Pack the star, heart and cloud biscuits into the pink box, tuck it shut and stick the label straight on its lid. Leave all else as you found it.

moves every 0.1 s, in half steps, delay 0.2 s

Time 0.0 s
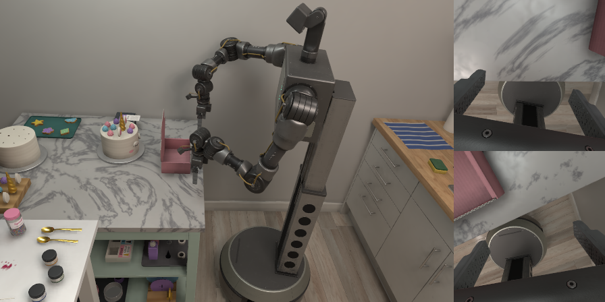C536 R489748648500600500514500599110e520657694 L490765558500600500514500599110e555732522

hold
R486488502499498504500 L494490498500500503500
R464468507501496511500 L487476495501500508500
R437442512500492520500 L475458490502500517500
R416422516499488527500 L465442486503500525500
R403410520501486531500 L458428482504500531500
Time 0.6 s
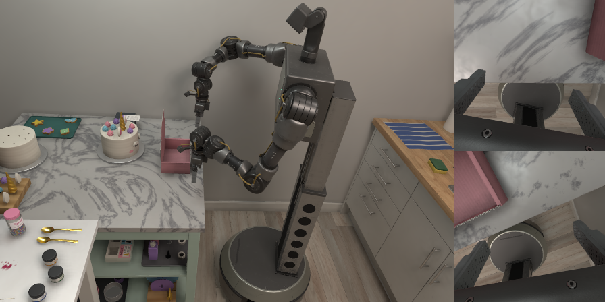C536 R482742650493600500511501599110e520653695 L488761557494600501514500599110e554732520

R398406519501486534500e504448511 L454420481505500532500
R396402520501486534500e506446512 L450416479504498534500
R396402520501486534500e505452509 L450416479504498534500
R398406519500488533500e510460510 L452420480505500532500
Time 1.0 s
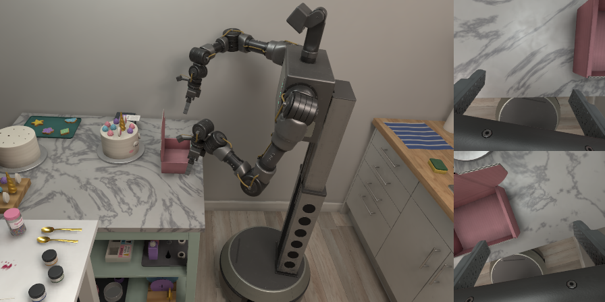C536 R462723654470595498501502600110e521642698 L478745554472596504514500599110e550731514

R398404519500488533500 L455422483504500531500
R412418518501488528500 L464436487503500525500
R432434513501490524500 L473452489502500520500
R458460508500494516500 L483472492501500511500
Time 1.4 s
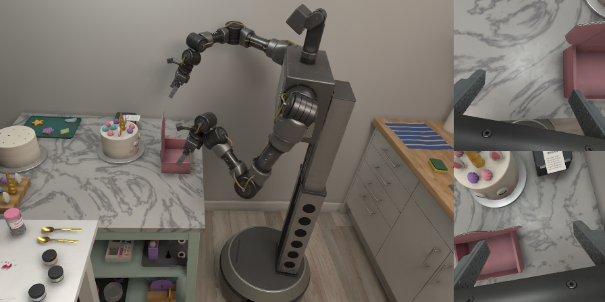C536 R441704658450587495491501600110e523635699 L469729550452588506514500599110e543730509

R483482502 L492488497
hold
hold
L502500501
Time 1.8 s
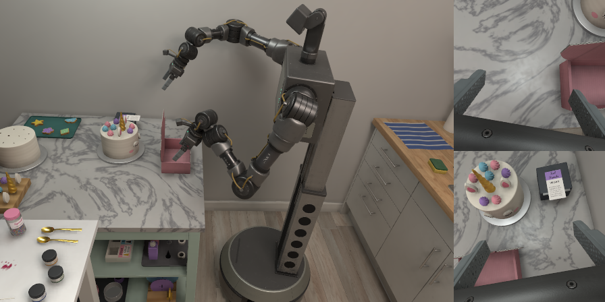C536 R436699659445583494489500599110e523634699 L467726549448585507514500599110e542729508

hold
L500500500502500501500
B501500504
B501500510
B502500517
B503500524
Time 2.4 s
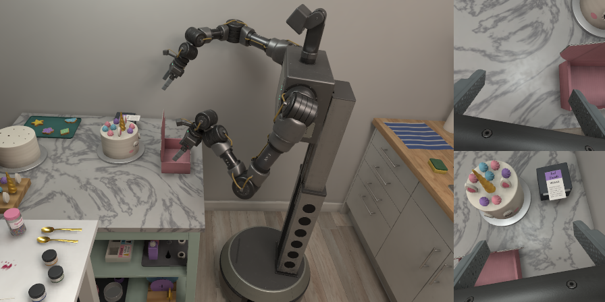C536 R435699658445583493488500599110e521634699 L467725549447585507513500599110e543729508

L501500496 B505500530
R498500496 B506500536
B506500543
B507500549
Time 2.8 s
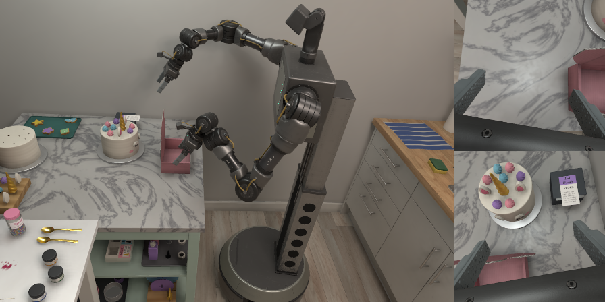C536 R428699645445583489481500598110e509634691 L468725538447585503506500600110e547730503

L501500498 B508500554
R500500497 B509500559
B509501564
R500500497 L501500498500498500500 B510501569
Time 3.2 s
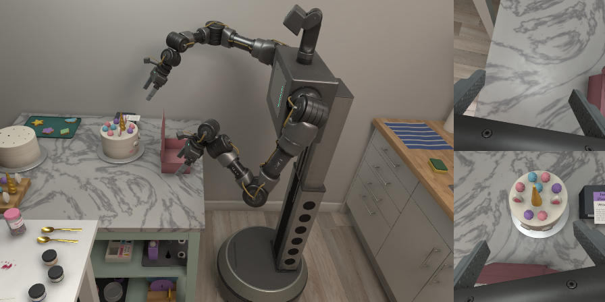C536 R416699619448583482467500594110e489634675 L471725519447585495491500600110e555730495

B510501572
B511501576
L501500498 B512501579
R501498498 B512501582
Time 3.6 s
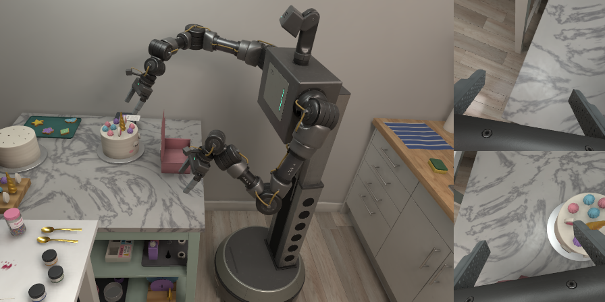C536 R406699579453583471448500586110e465634649 L481726493449585484470500595110e568729486

B512501584
B512501585
B513501587
B513501589
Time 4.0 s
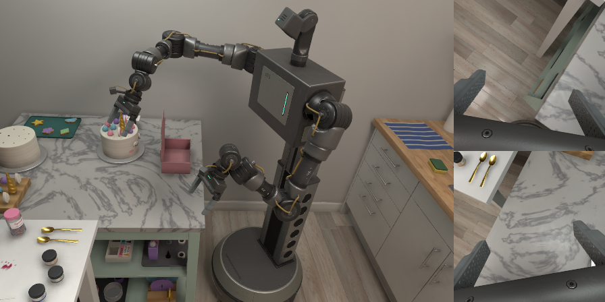C536 R405699532461583461429500571110e446634613 L498726466455585473448500585110e585730481

B513501589
L501500498 B513501588
B513501586
B512501584
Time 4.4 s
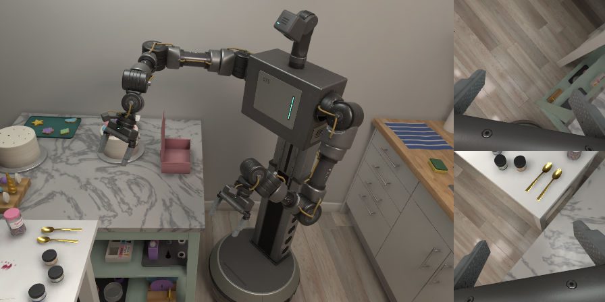C536 R417699482472583452413500550110e435634571 L524726443463585462428500569110e604730479

B512501584
B511501579
B511501578
B511501573
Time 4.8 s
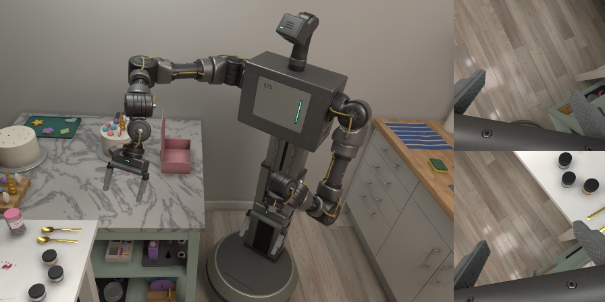C536 R443699434486583446403500524110e435634530 L557726426475585453412500547110e621730482

B511501571
B510501566
B509501561
L499498502 B508501556
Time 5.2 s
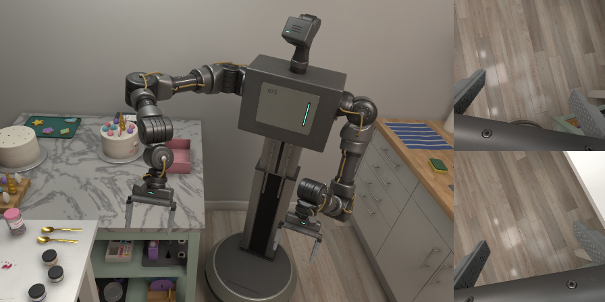C536 R467699407497583445400500506110e443634496 L581726419484585449404500530110e635730487

B507501550
R498500503 B506501545
B506501539
L499500502 B505501532
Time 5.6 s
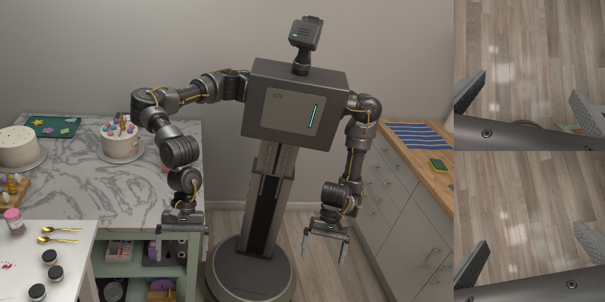C536 R492699388505583445401500490110e454634473 L602726418492585447401500514110e645729493

R499498502 B504501526
B503501520
R498498503 L499498502 B502501513
L497498500500502500500 B501501507
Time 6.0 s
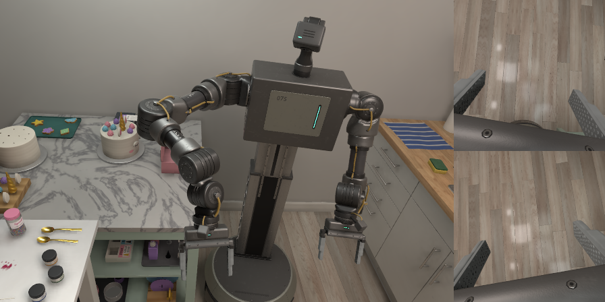C536 R507699378510583446402500481110e460634461 L614726418497585447400500505110e649729497

R496500502
hold
L499500502
hold
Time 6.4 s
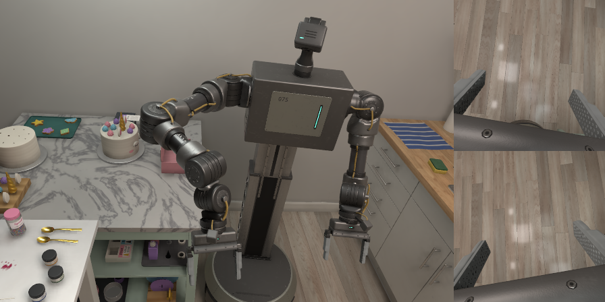C536 R510699377511583446402500479110e461634460 L616725419498585447400500504110e649730498

hold
hold
hold
B500500500
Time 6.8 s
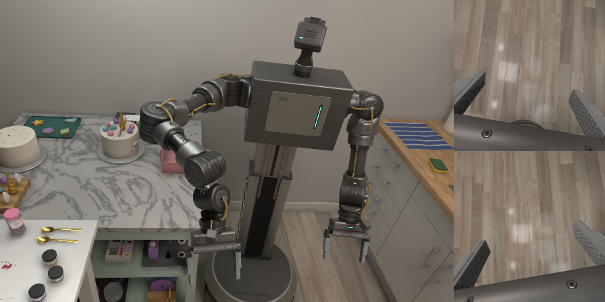C536 R510699377511583446402500479110e461634460 L616726419498585447400500504110e649730498

B495500504
B484500513
B470499526
R504492511 B458498542
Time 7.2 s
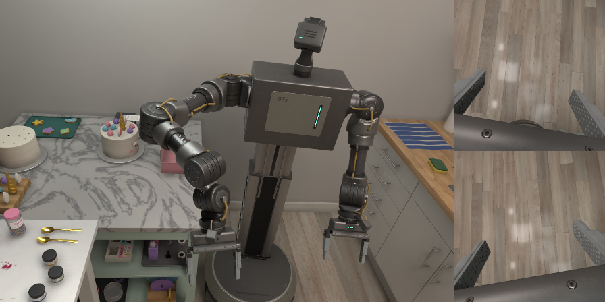C536 R510700378512583446402500479110e461634462 L616726420498585447400500504110e650730501

L507494513 B447497551
R508492509 B440496554
B437496555
B439496553
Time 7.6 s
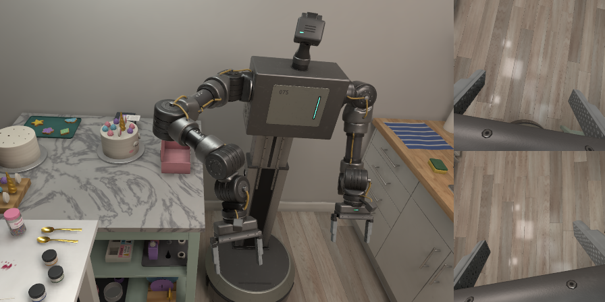C536 R537699396519583448406500465110e474634469 L636726453505585447401499489110e656730531

B443496549
B451497542
B463497530
L499502494 B476498518
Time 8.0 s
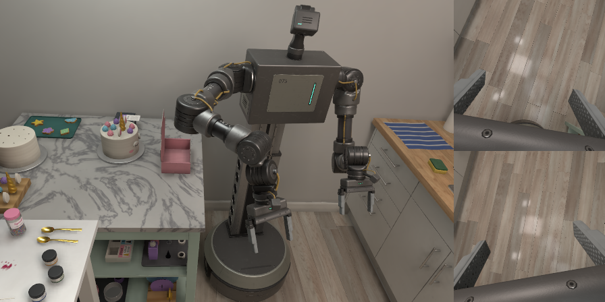C536 R556699412526583450411500454110e487634478 L647725481512585448403500477110e658730565

R499504492 B490498506
R494508488 L497504488
B500498499
B498498501
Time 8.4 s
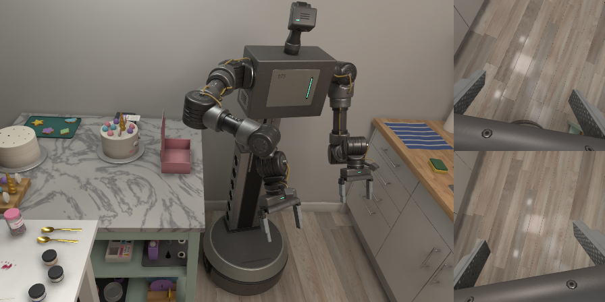C536 R561699418527583451413500451110e489634481 L649725489514585448403500474110e657730574

B496498503
B495498504
B495498504
B494498504
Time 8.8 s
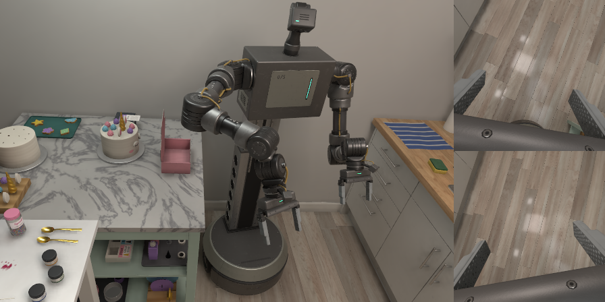C536 R562699419528583452413500450110e490634482 L650725491514585449404500473110e657729576

B493498504
B493498505
B492498505
B491498506
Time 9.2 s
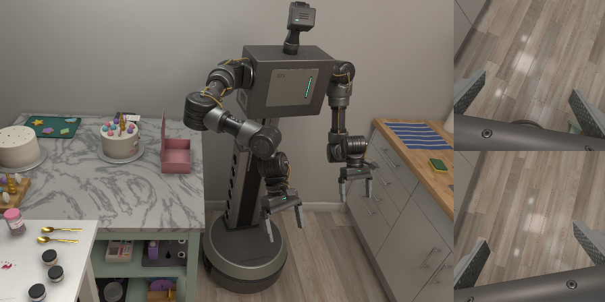C536 R564700420528583452414500449110e491634483 L651726494515585449404500471110e657730580

B490498506
B490499505
B490499506
B490499507
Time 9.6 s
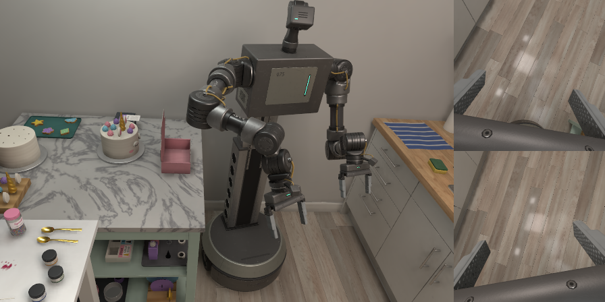C536 R568699425530583453415500447110e493634485 L653725500516585449405500469110e657730586

B489499508
B488499507
B489499506
B489499506
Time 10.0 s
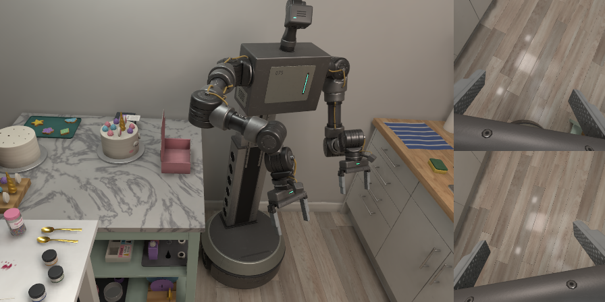C536 R571699429531583454417500444110e495634487 L654726507518585450406500467110e656730592

B489499507
B489499508
B490499506
B490499506
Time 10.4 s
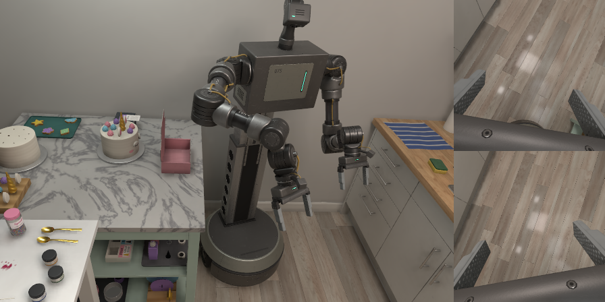C536 R574699433532583455418500442110e497634490 L655725513519585450407500464110e655730599

B490499506
B490499506
B491499506
B492499505
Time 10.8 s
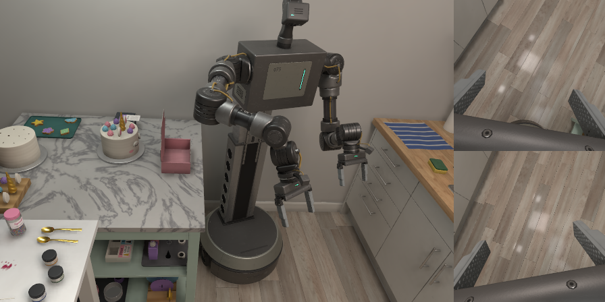C536 R577699437533583455420500441110e498634492 L656725519520585451407500462110e654730605

B493499505
B493499505
B494499505
B495499504
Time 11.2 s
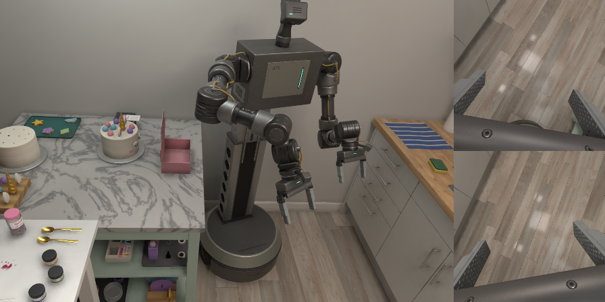C536 R579699440534583456421500439110e499634494 L657725523521585451408500461110e653730609

B496499504
B497499503
R500500500
B499499502
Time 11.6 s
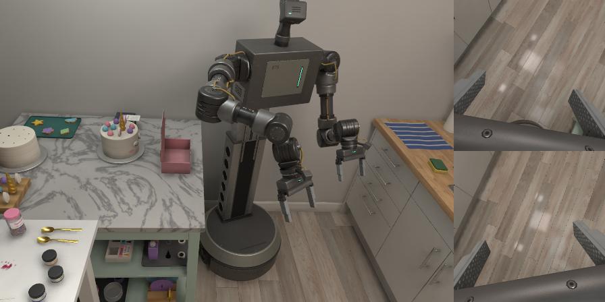C536 R580699442534583456421500439110e500634495 L657725526521585451408500460110e652730611

hold
hold
hold
B500500500
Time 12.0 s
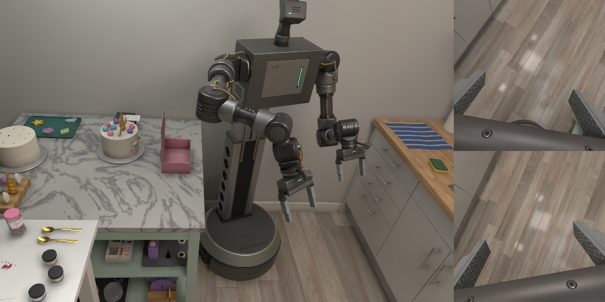C536 R580699442534583456421500438110e500634495 L657725526521585451408500460110e652730612

hold
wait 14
B500500497
B500500492
B500500489
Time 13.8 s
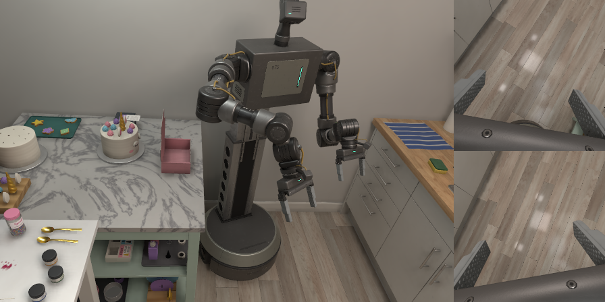C536 R580699442534583456421500439110e499634495 L657725526521585451408500460110e652730612

B500500492
hold
hold
hold
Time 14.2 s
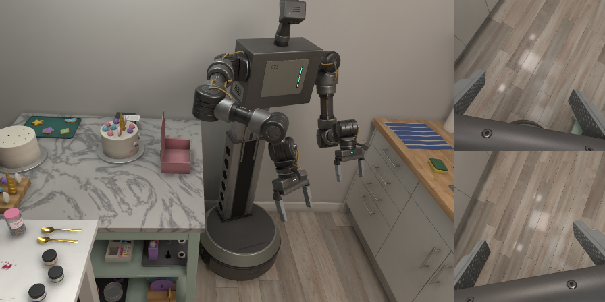C536 R575699442533583455420500440110e496634497 L654725524520585451408500462110e652730610

hold
hold
hold
hold
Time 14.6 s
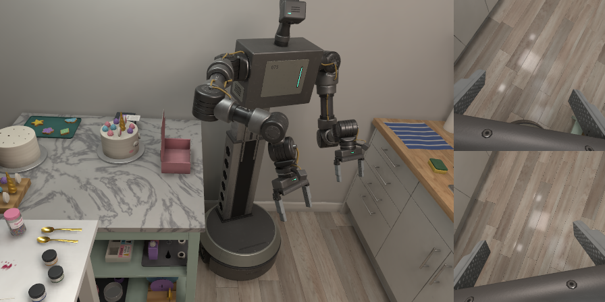C536 R576699442533583455420500440110e497634497 L655726524520585451408500462110e652729610

hold
hold
hold
hold
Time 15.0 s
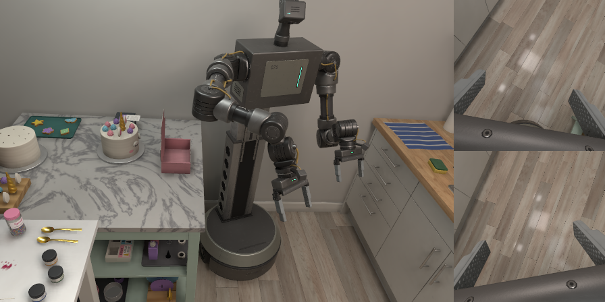C536 R575699442533583455420500440110e497634497 L654725524520585451408500462110e652730610

hold
hold
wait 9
B500500498
B501500495
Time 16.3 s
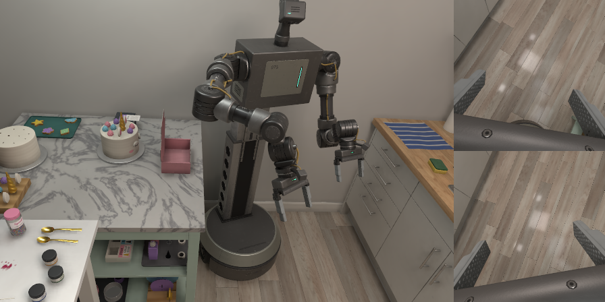C536 R576699442533583455420500440110e497634497 L654725524520585451408500462110e652730610

B502500490
B503500487
B503500485
B503500485
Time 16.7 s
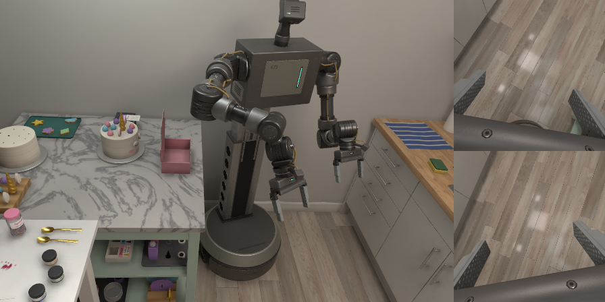C536 R571699441532583455418500442110e494634498 L652725521519585450407500464110e652730607

B502500483
B502500484
B500500486
B499500490
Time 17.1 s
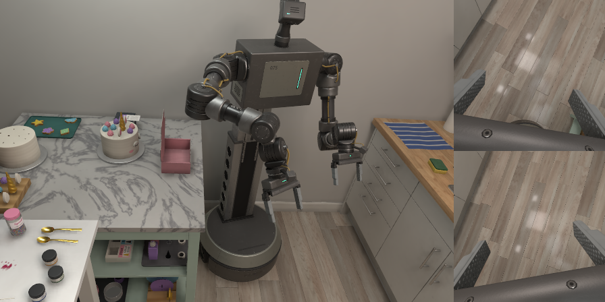C536 R565699440530583454416500445110e490634499 L649726517517585450405500467110e651730602

hold
hold
hold
hold
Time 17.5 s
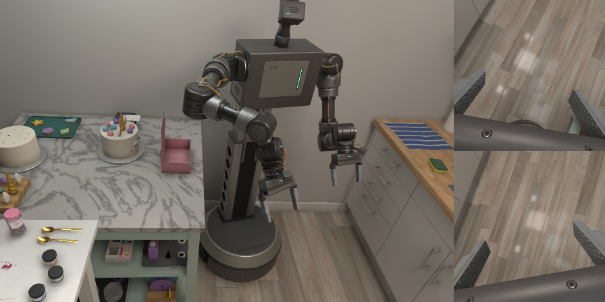C536 R564699440530583453416500446110e489634499 L648725516517585450405500468110e651729602

hold
hold
B500500500
hold
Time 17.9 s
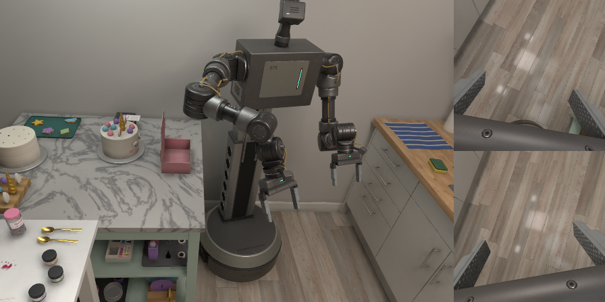C536 R564699440530583453416500446110e489634499 L648726516517585450405500468110e651730602

hold
hold
hold
hold
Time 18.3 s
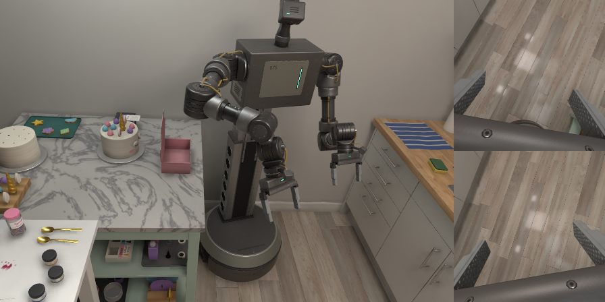C536 R565699440530583453416500445110e489634499 L649725517517585450405500468110e651730602

hold
hold
hold
hold
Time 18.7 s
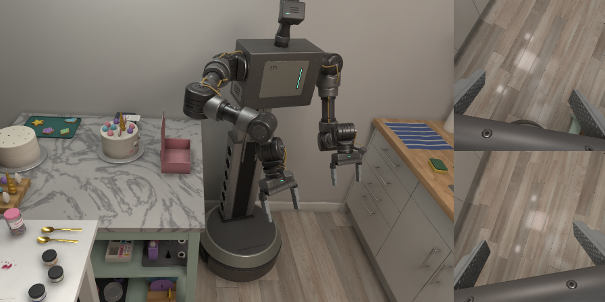C536 R564699440530583453416500446110e489634499 L648726516517585450405500468110e651730602

hold
hold
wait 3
B501500505
B506500518
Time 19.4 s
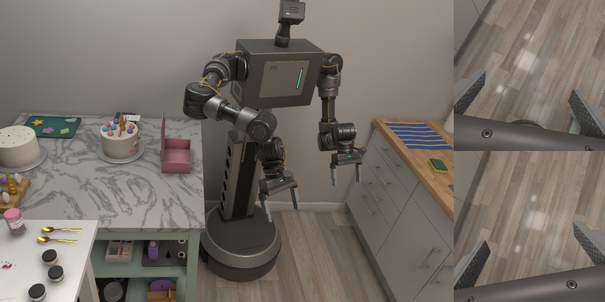C536 R564699440530583453416500446110e489634499 L648725516517585450405500468110e651730602

R502500501 B513500538
L503500500 B521501560
R515504494 L511506496 B523501564
R516506492 B519501553
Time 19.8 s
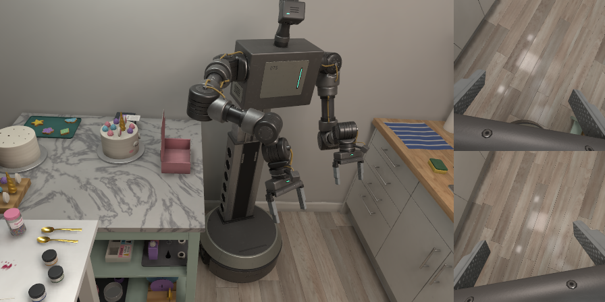C536 R580698437535583456421500439110e501634489 L657724521522584451408500460110e655729605

B513501537
B505500517
R480490510 L484490508
hold
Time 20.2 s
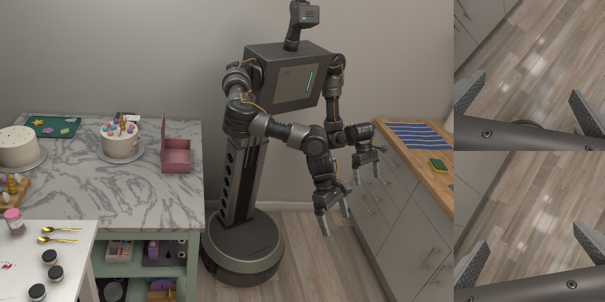C536 R608700433538584461429500430110e521634477 L675726525526585454414499450110e659730610

hold
hold
hold
hold
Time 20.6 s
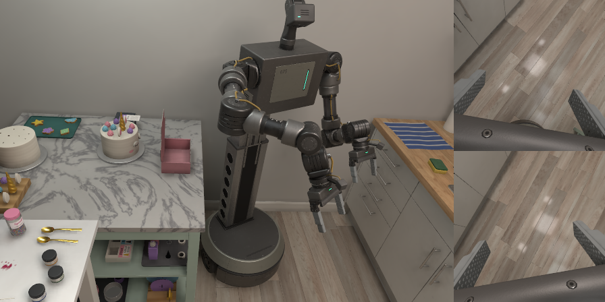C536 R604699434539583460428500431110e519634478 L672725525526585454413500450110e659730610

hold
hold
hold
hold
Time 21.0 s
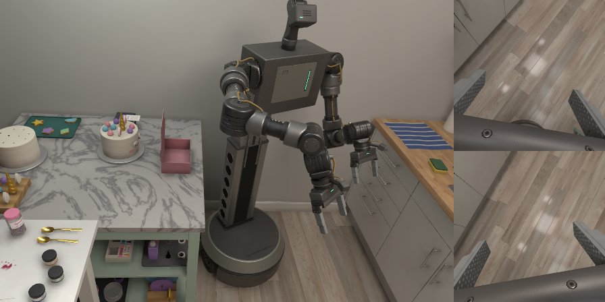C536 R604699434539583460428500431110e519634478 L672725525526585454413500450110e659730610

B500500496
B500500484
B500500467
R490498500 L494498498 B500500451
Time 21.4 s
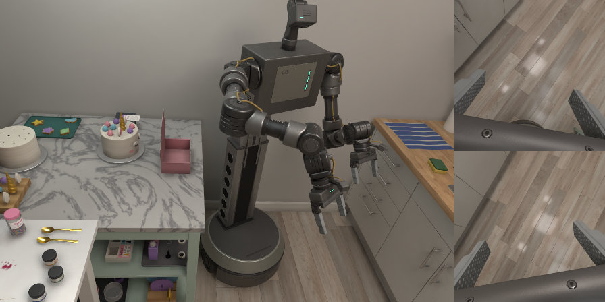C536 R602699433538583459427500432110e517634479 L671726524525585453412500452110e659730608

L492498497 B500500439
B500500431
R497500500 B500500429
B500500429
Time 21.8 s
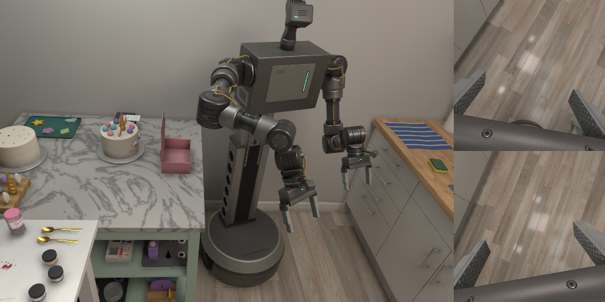C536 R569699431531583454417500445110e494634490 L653726508517585450406500467110e655729594

B500500433
B500500440
B500500453
R503500500 B500500468
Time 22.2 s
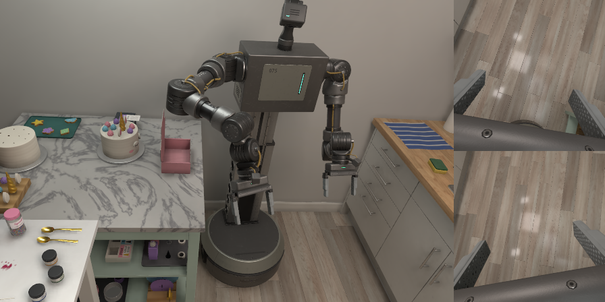C536 R532699435521583449407500462110e470634507 L630725494507585447401500486110e649729577

R507500498 B499500486
R511500499 L507500501 B492500497
B478500501
B464500500
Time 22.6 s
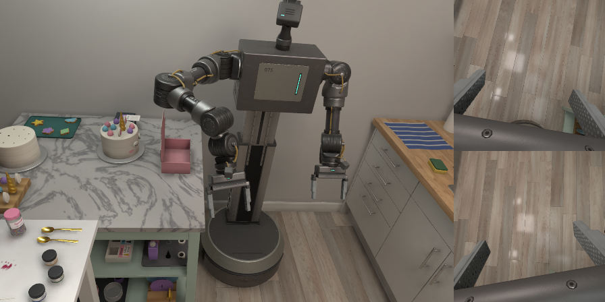C536 R522700437518583448405500468110e464634514 L622726491504585447400500492110e646729574

B456500499
L495492516 B457500499
B469500499
R502504491 B485500498
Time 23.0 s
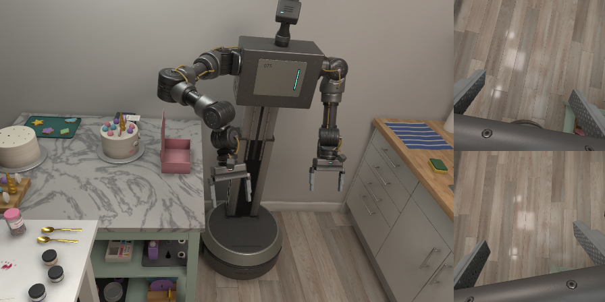C536 R521699455518583447405500467110e463634530 L621725509504585447400500492110e645730590

B497500491
B502500478
R496506492 B501500461
R490494510 L492494507 B500500446
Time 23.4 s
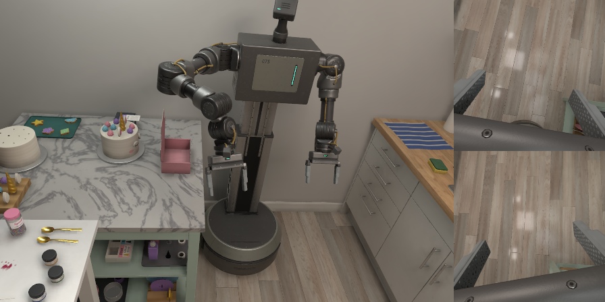C536 R517700458516583447404500470110e459634537 L618726510502585447400499495110e643730592

R489490517 B499500435
B500500430
R500502497 L500502497 B500500430
B500500435
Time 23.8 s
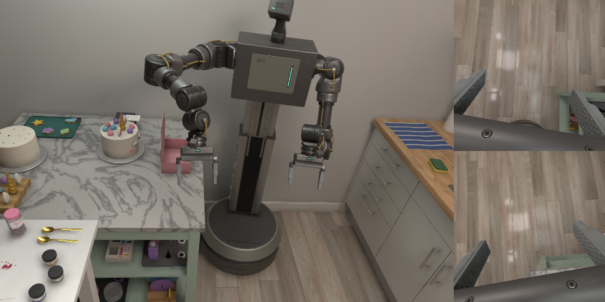C536 R483698473507583445401500488110e442634559 L593725505493585447401500513110e633729579

L502502497 B500500442
B500500455
B500500468
R504498501 L504498501 B500500485
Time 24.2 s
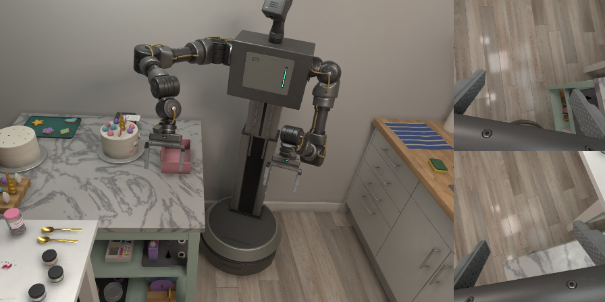C536 R456699489497583445400500505110e430634581 L569726502484585449404500529110e622729569

R508500493 L508502496
R509502492
hold
hold
